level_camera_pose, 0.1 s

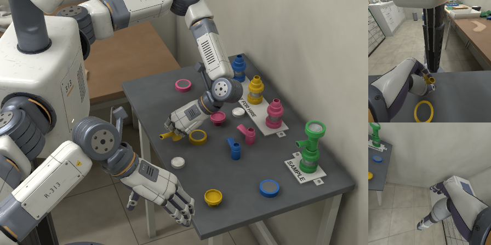R -59 869 731, 0 100 0, 99 0 -14, 96, tips 15 -12 123, 21 106 124, 4 106 125, -13 107 122, -28 104 102. L -42 1121 1273, -32 84 44, 79 -1 61, 7, tips 15 -32 125, 16 -64 126, 6 -44 66, -10 -40 59, -21 -41 53. Base. Camera 1186, -1 66 75, 100 1 0
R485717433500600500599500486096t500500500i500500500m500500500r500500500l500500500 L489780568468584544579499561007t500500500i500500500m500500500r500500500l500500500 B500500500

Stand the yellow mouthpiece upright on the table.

L490780567445565553569500572000t502487496i502512497m500500497r500499499l500499498
